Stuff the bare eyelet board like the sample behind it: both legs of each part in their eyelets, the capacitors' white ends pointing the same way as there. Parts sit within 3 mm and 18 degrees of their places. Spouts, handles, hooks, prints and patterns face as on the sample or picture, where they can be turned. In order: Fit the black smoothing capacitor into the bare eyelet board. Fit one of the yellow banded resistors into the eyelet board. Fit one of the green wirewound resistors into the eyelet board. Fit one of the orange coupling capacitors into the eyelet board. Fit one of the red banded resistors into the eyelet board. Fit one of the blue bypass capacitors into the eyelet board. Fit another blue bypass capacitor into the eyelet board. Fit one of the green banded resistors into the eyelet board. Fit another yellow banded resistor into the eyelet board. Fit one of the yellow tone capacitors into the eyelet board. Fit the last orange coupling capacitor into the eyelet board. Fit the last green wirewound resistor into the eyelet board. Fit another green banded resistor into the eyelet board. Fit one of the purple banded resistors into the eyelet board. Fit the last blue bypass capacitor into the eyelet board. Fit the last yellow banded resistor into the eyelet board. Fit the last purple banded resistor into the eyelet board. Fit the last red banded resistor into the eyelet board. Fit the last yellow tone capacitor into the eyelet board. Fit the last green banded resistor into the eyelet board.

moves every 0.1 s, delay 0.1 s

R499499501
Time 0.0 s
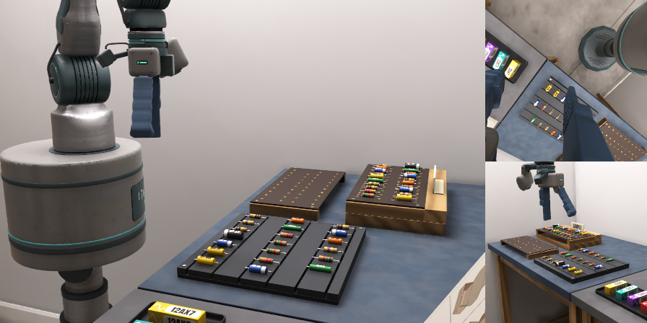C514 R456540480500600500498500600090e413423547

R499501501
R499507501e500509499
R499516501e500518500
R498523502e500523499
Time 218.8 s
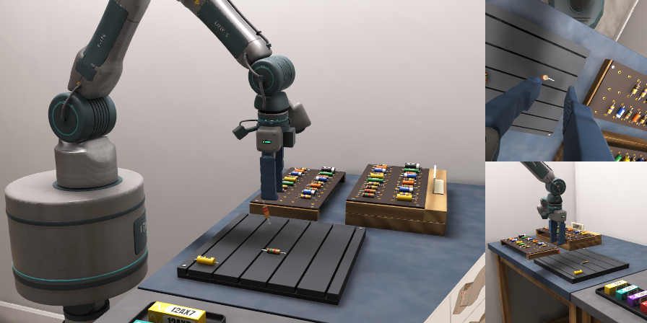C514 R515580528502599512513488598043e446455551

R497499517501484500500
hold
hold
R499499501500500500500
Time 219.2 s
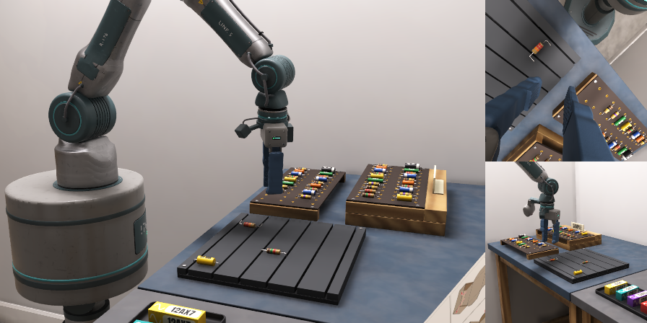C514 R514580534499599512491488599043e446455553

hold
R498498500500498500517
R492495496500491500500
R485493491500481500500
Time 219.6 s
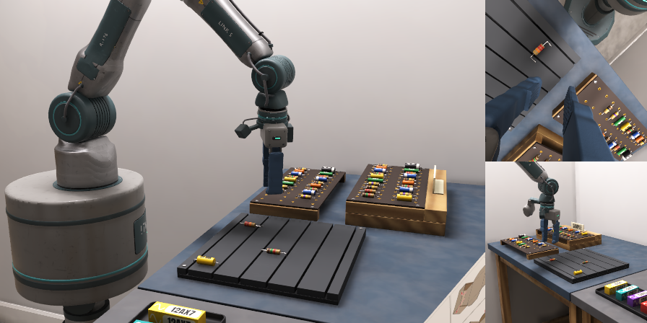C514 R514580534499599512488488599047e445454553

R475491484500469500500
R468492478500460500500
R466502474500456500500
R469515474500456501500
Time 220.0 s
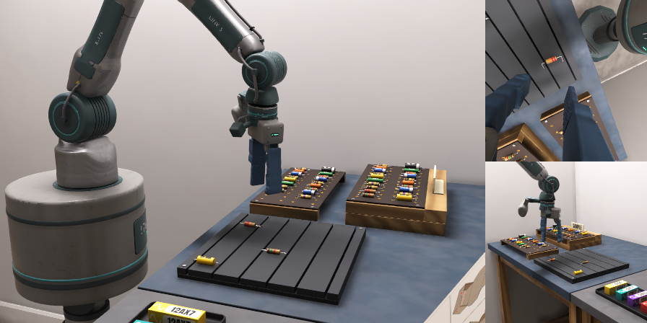C514 R503577526494599511444488582060e440452551

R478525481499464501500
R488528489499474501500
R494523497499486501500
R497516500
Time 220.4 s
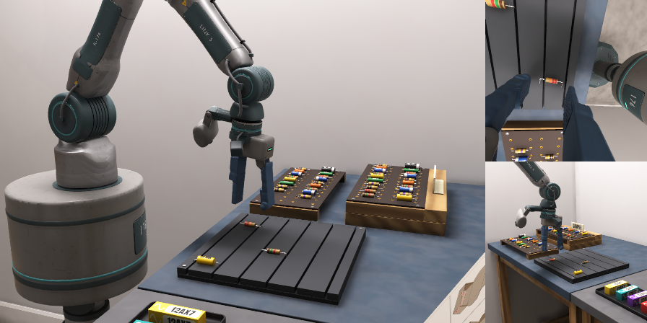C514 R495586519489599507414487549060e443455547

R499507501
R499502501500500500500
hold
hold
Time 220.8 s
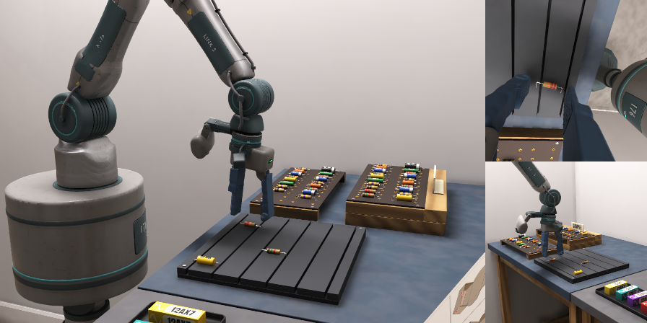C514 R495591519488599506412487545060e445456546

hold
R499500500
R500502501
R500504501500501500500
R500505501
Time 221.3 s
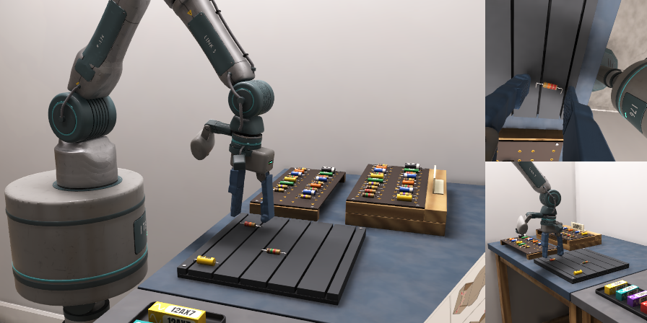C514 R495592519488599506412487546060e446457545

R499505501
R498504501
R498504501
R499505501
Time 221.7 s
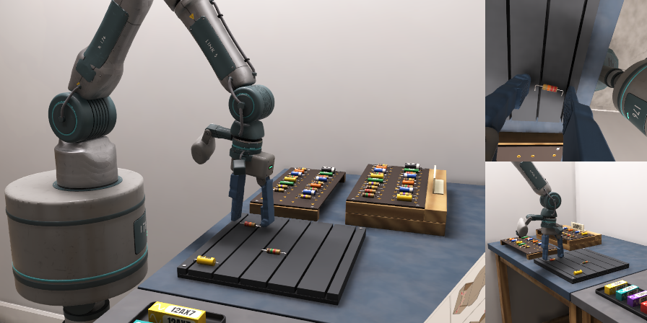C514 R495594519488599506412487546060e448458545

R500504501
R499503501
R499502501
R499503501
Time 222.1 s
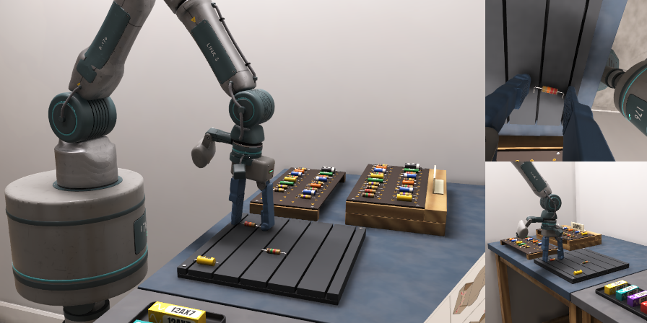C514 R495596519488599506412487546059e449459544

R499499501
hold
hold
hold
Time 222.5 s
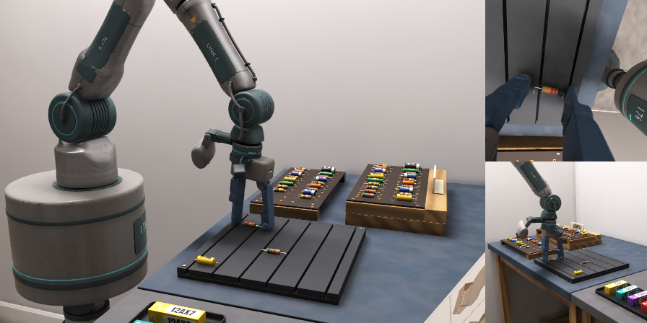C514 R495596519488599506412487546060e449459544

hold
hold
R500499500
R500499499500500500488
R500499499
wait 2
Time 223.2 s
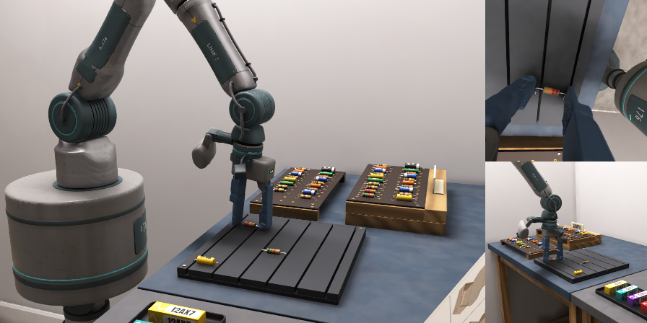C514 R496596518489599506412487546050e449459544

hold
R499499501500500500497
hold
hold
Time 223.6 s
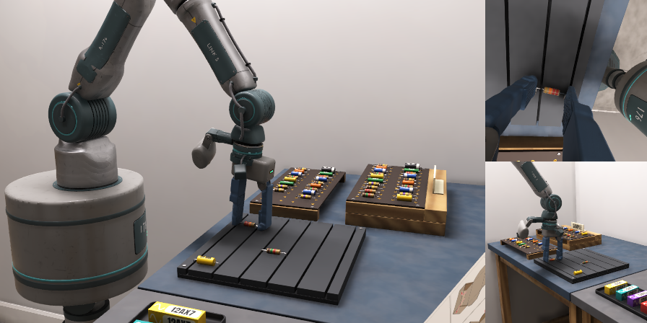C514 R496596518489599506412487546050e449459544

R499498501
R498497501500499500500
R497496501500496500500
R495497501500494500500
R494499500500493500500
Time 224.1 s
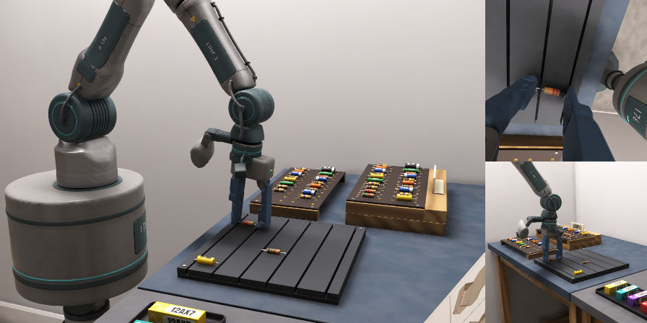C514 R495595518488599506410487542050e448458544

R495500500500494500500
R497500501
R498501501499499500500
hold
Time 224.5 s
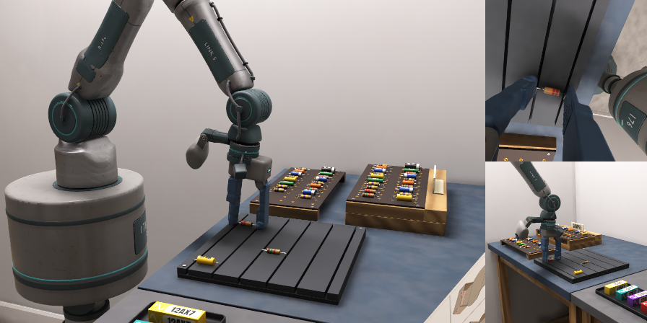C514 R493596518488599505408487536050e448458544

hold
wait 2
R499499501500500500506
hold
hold
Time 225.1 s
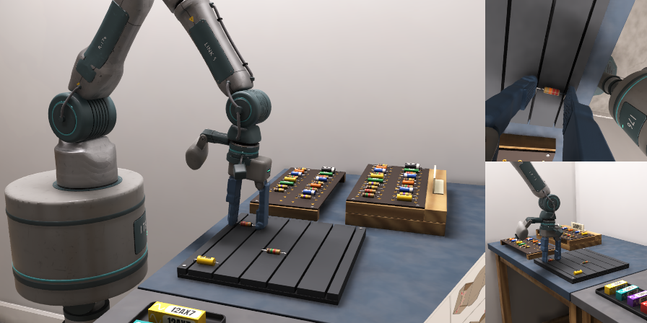C514 R493596518488599505408487536056e448458544

hold
hold
R499496501
R498492501
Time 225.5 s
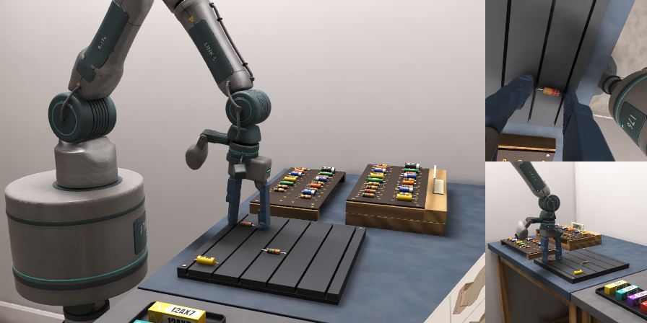C514 R493596518488599505408487536056e448458545

R498489501
R498488501
R499489501
R500492501
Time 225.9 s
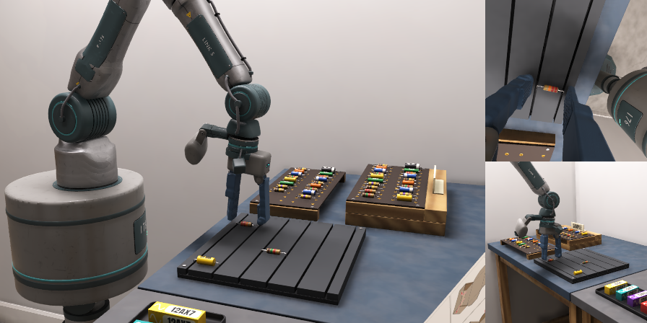C514 R493592518488599505408487536056e445456546

R499495501
hold
hold
hold
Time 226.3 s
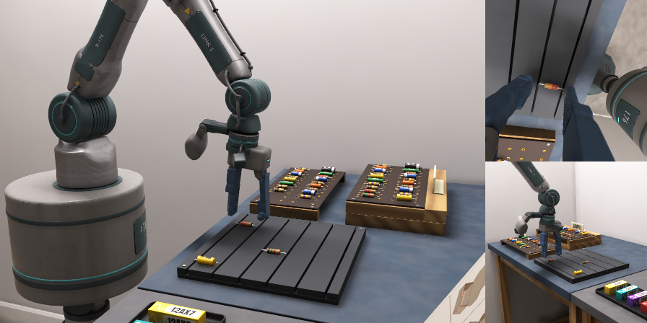C514 R493591518488599505408487536056e444456546

R502499500
R506499498
R511499496
R514500494500501500500
R513502494
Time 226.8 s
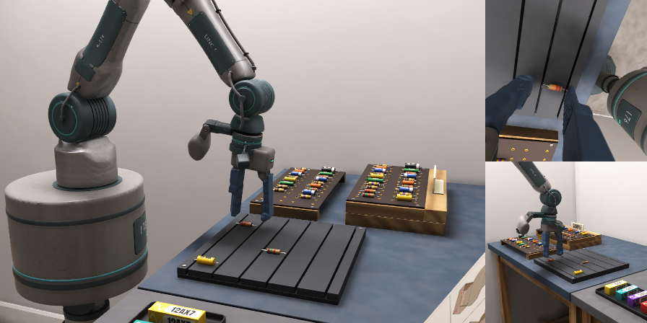C514 R497591517488599505408487536056e447458545

R510505496
R505505498
R501504500
hold
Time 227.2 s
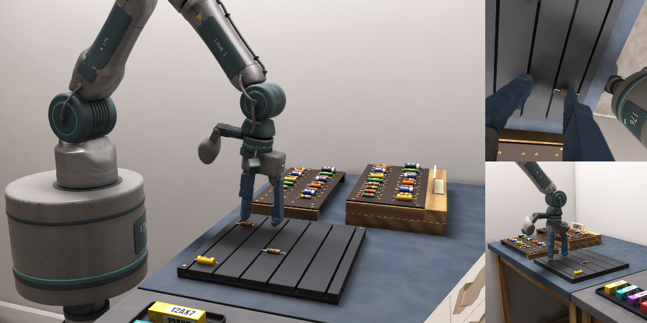C514 R501593515488599505408487537056e450460543

hold
hold
R499500501
R499501501
R499501501
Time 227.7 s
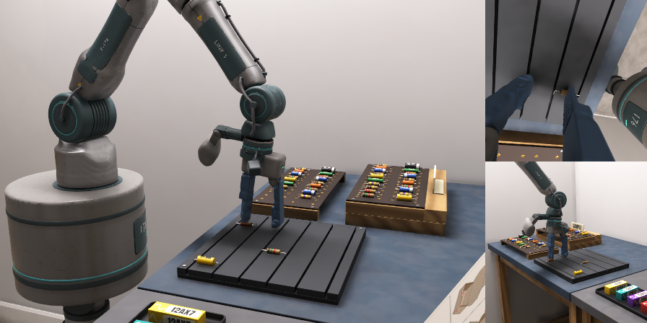C514 R500594515488599505408487537056e450460543

R499501501
R499501501
R499501501
R499499501
hold
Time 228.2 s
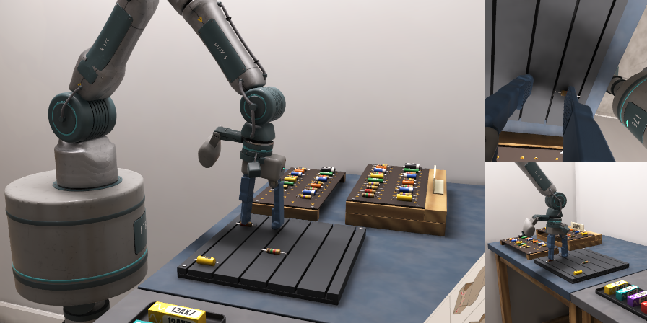C514 R500594515488599505408487537056e451461543

hold
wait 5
R501499502
R502499504
R502499504
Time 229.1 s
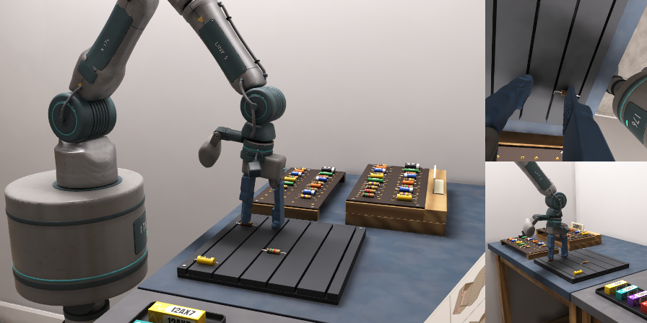C514 R501594515488599505408487537056e451461543

R501499504
R501500505
R501500505
hold
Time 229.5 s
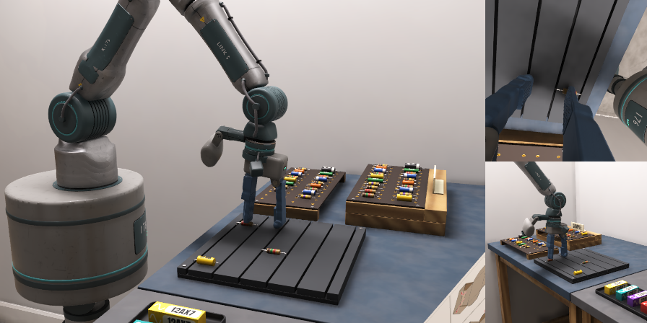C514 R502594517488599505408487537056e452461544

R499499502
R499497501
R499495501
R499492500
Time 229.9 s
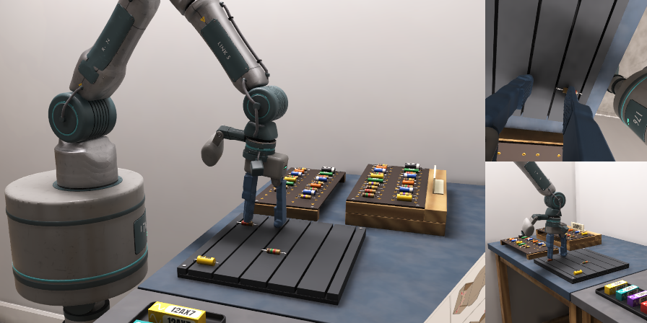C514 R502594517488599505408487537056e451460544

R498490501500500500505
R494492502
R488496504
R484498506
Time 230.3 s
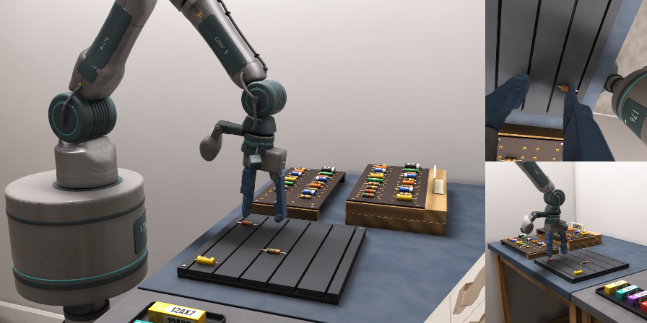C514 R500591518488599505408487537061e449459545

R482497506
R484497506
R488498505
R493498503
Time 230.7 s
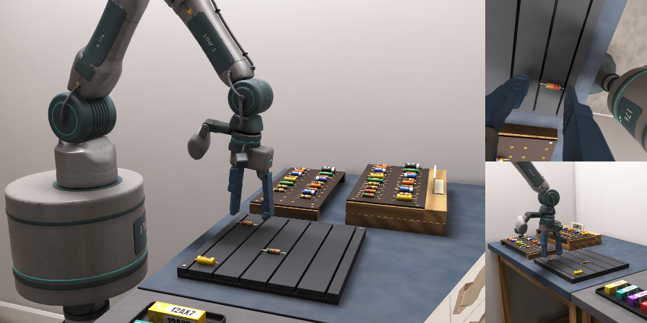C514 R494591520488599505408487537061e445456547

hold
hold
hold
hold
R499505501
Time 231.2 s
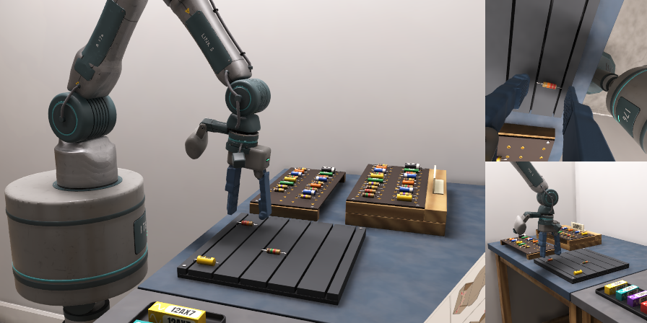C514 R493591520488599505408487537061e444456547

R499510501500499500500
R499512501
R499510501
R499507501
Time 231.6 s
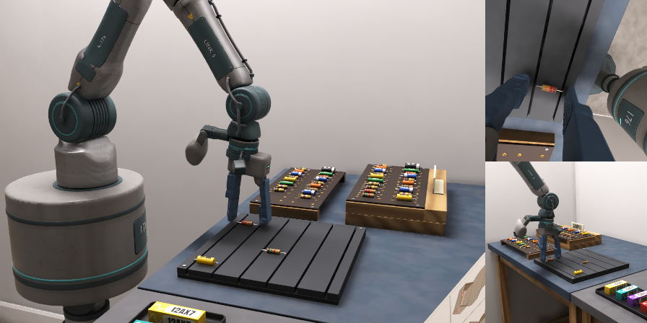C514 R493596520487599505408486536061e447458546

R499504501
hold
hold
hold
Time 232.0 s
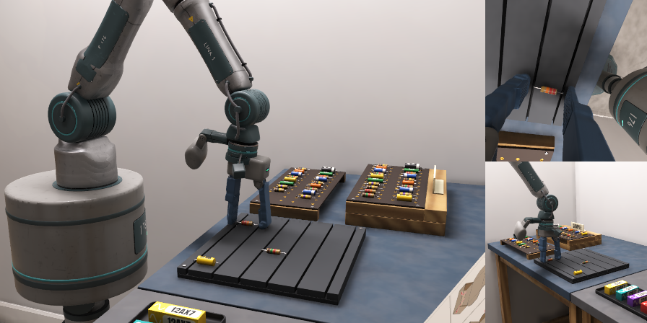C514 R493596520488599505408488536060e448458545

R499501501500500501491
hold
hold
hold
hold
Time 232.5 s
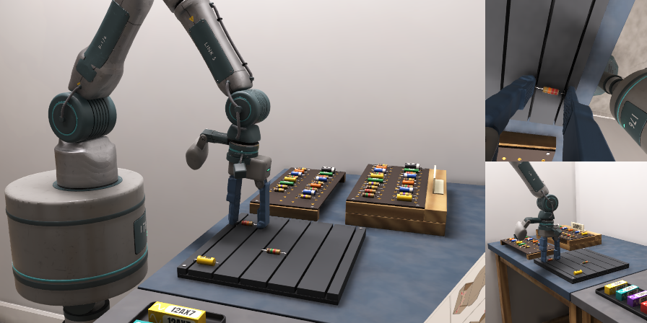C514 R494596520489599504408488536053e448458545

hold
hold
R498501501
R499501501501500501491
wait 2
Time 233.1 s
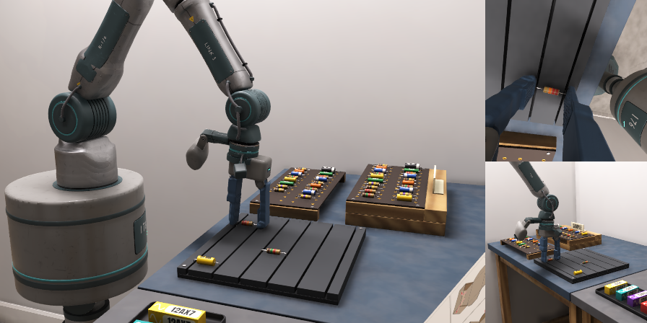C514 R494596520490599504407489536050e448458545

hold
R498500502
R499499501501500502493
R499497501
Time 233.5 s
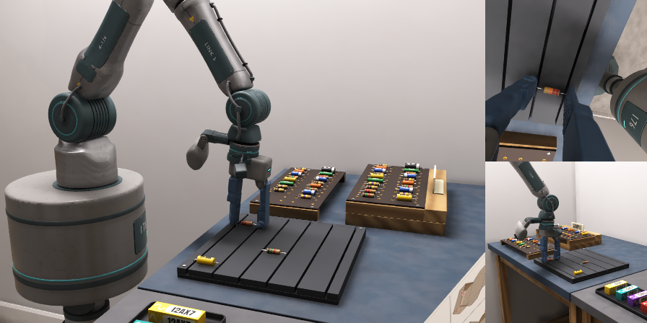C514 R494596520489599505408488536049e448458545

R499495501
R499493501
R499491501
R499488501
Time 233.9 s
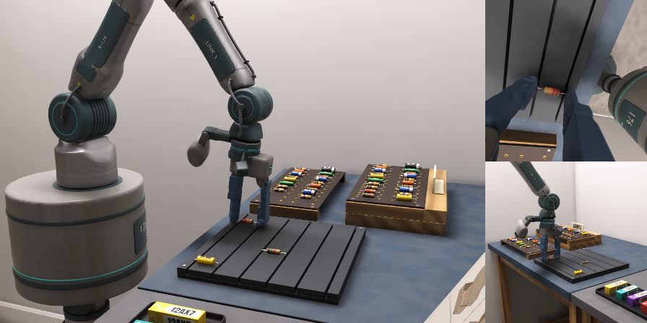C514 R494595520488599505408487536049e448458545

R499486501
R501484505
R505482514
R510483527
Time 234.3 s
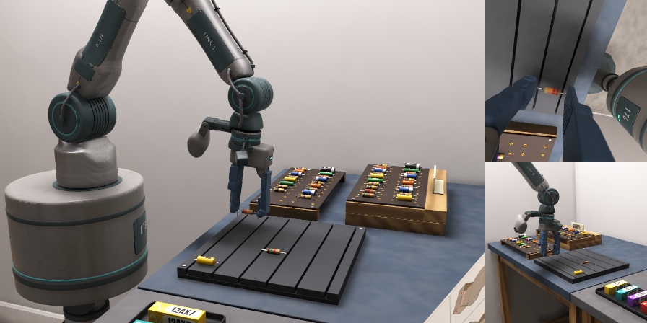C514 R495588522488599505408487536049e444455549

R514486540
R517491548
R518495551500501499500
R519498551
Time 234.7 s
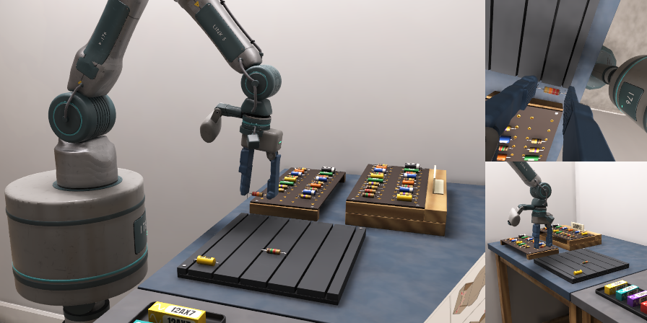C514 R502584541488599504408487537049e445453558

R519500551
R518504549
R516508545
R513510535
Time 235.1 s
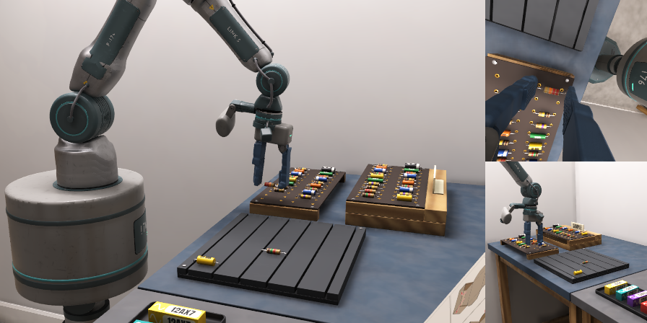C514 R509585559488599504408487537049e448454564

R508511522
R504509510501500499500
R501505503
hold
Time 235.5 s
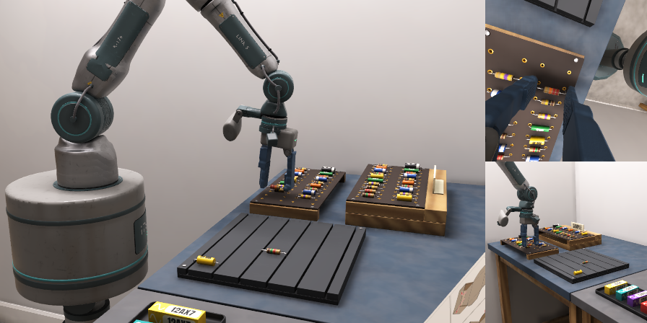C514 R513590567489599504408488537049e453457568

hold
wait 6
R499500499
R499503499500499500500
R500504499
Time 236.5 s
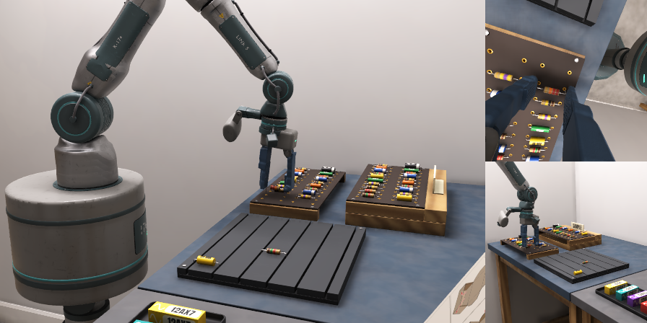C514 R513590567489599505408488537049e454458568

R500504500
R499504500
R499504500
R499503500
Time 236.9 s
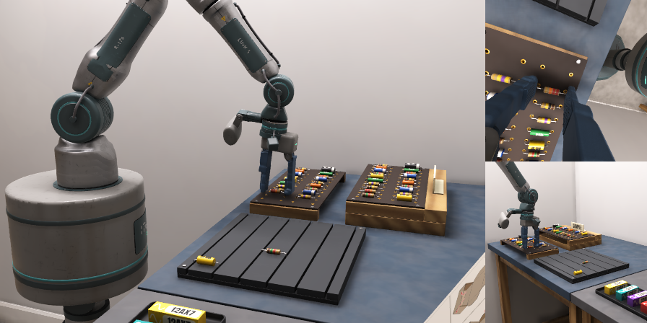C514 R513592567488599505408488536049e455459568

R499502500
R499501500500500500504
R499500500
hold
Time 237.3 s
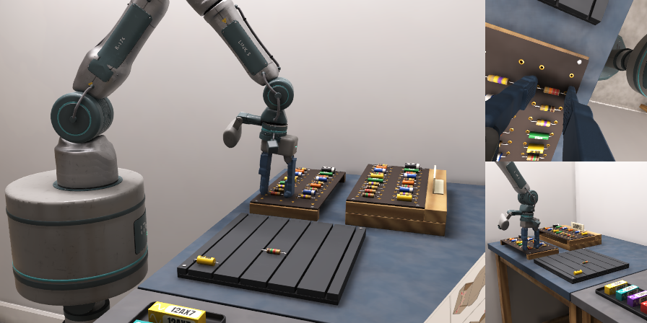C514 R513594567489599505408488536049e456459568

hold
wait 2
R499499500500500500510
R499499500500500500507
hold
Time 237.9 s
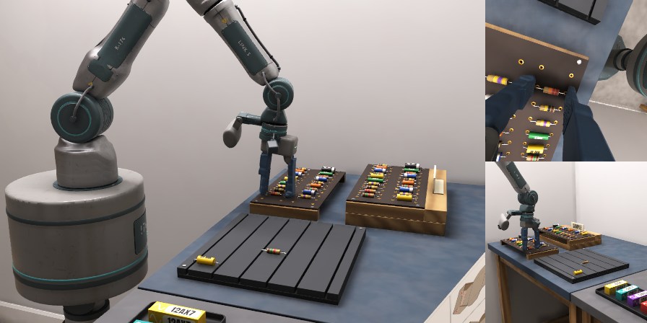C514 R513594567489599504407488536059e456459568

hold
R499494499
R498485498
R494479490
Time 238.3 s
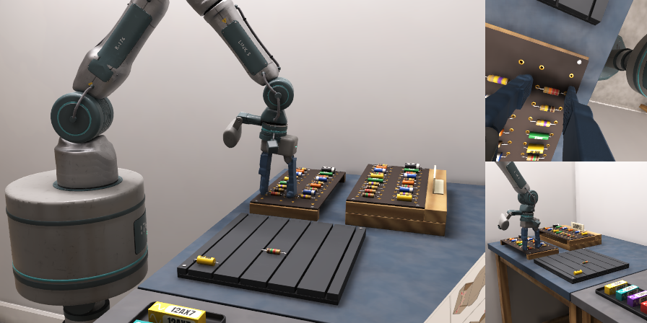C514 R513593566489599505408488536056e455459568

R489477475
R483480461
R480484453
R478489450
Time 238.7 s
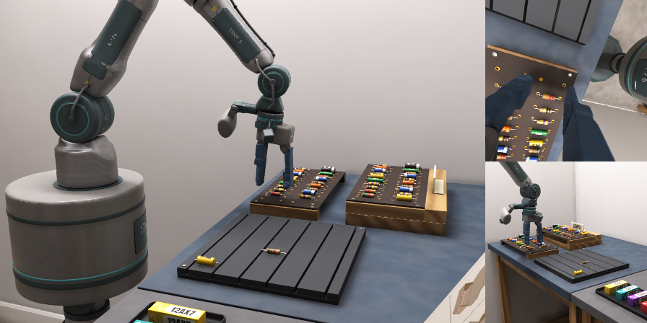C514 R509585557489599505408488536056e448454564

R478492449
R478494448
R478496448
R478497448
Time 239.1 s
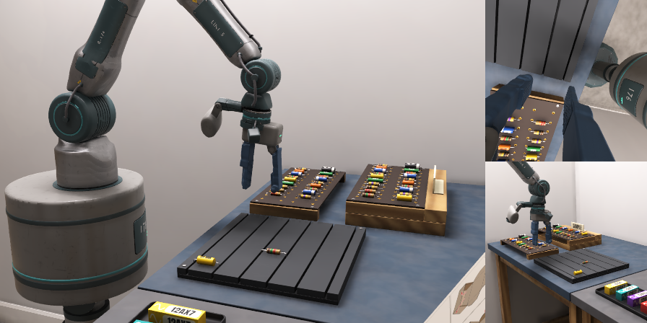C514 R499581532489599506407488536056e440452554

R478498448499500501500
R478499449
R478500449
R478502448
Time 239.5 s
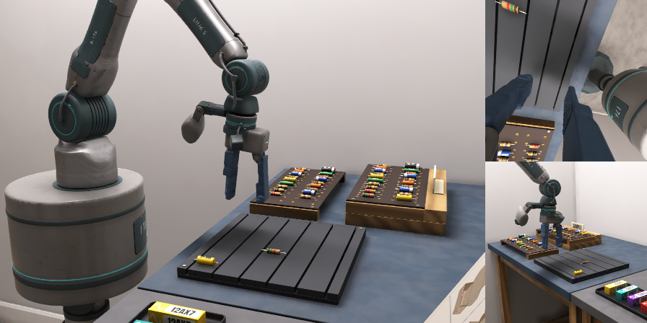C514 R491581513489599506408487536056e438452547

R478504448
R478505448
R478507449
R480510452
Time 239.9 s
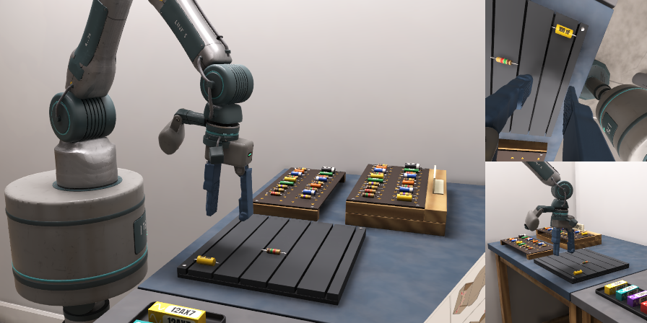C514 R482582491488599506408487536056e436455536

R482513457
R486514466
R491514479
R495511491
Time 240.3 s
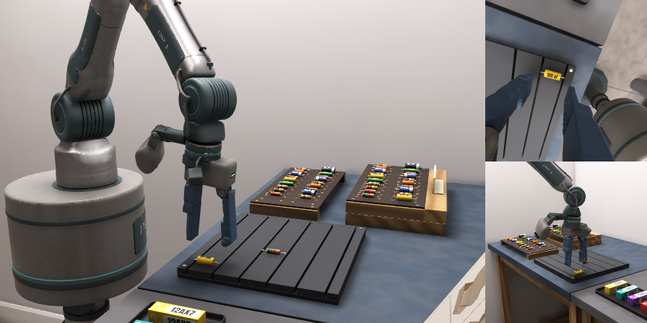C514 R474588471488599506408487536056e437462523

R498505498
R499500500
hold
hold
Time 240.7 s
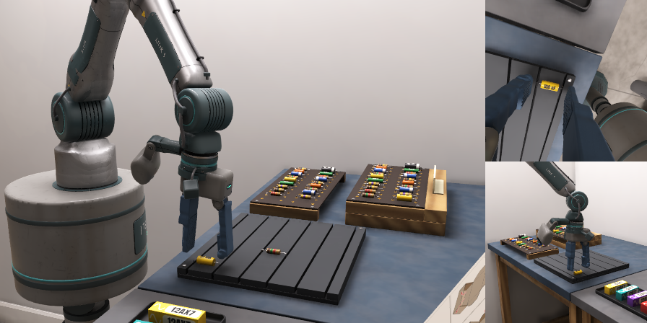C514 R473591470488599505408487536056e437463522

R499505501500501500500
R499511501
R499512500
R499510500
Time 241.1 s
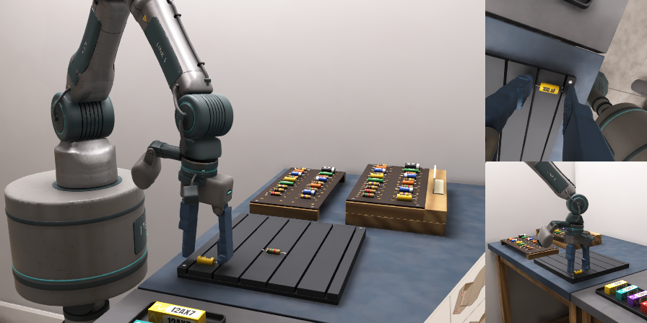C514 R473594470488599505408487537056e438464521

R499506501
hold
R499501501500500500503
hold
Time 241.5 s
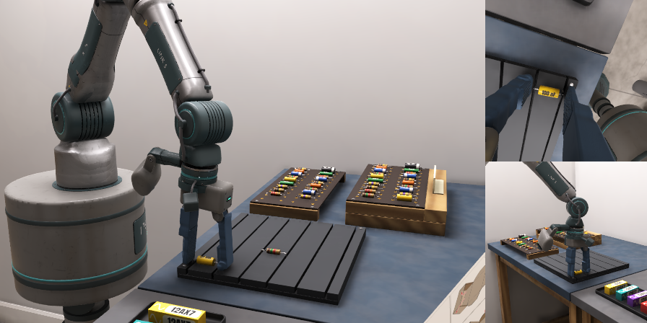C514 R473596470488599505408487537057e439465520

hold
R500500501500500501500
hold
hold
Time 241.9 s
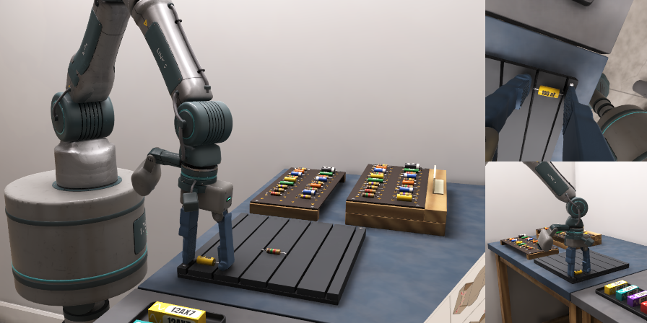C514 R473596470488599505408487537058e439465520

R499501501500500501486
hold
hold
hold
R497501502501500501500
